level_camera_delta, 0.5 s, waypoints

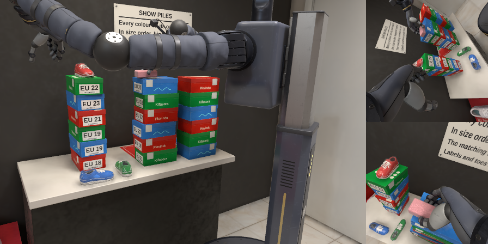R -152 87 1267, -34 91 -23, -53 1 85, 38, tips 16 21 124, 21 74 125, 5 74 125, -12 73 121, -28 74 109. L -446 38 972, -41 87 28, -56 0 -83, 68, tips 15 -5 124, 21 -88 125, 4 -88 125, -13 -88 121, -27 -90 109. Base. Camera 508, 1 23 97, 100 -4 0

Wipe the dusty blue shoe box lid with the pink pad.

R522509514500500500485t500513498i499494499m499497500r500498500l500500500 L500500500500500500501t500500500i500499500m500499500r500500500l500499500 B500500500
